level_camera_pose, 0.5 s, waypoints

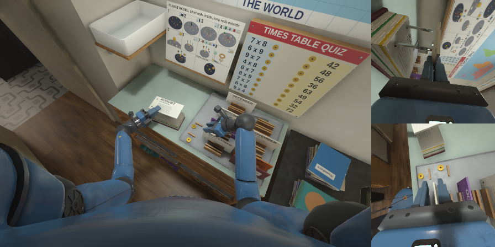R 114 682 394, -54 77 34, 54 0 84, 24. L -155 694 523, 75 0 66, 0 -100 0, 8. Base. Camera 821, 0 85 52, 100 0 0
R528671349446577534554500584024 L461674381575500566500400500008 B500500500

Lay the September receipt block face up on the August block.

R528679348 L461676381575499566499400499000
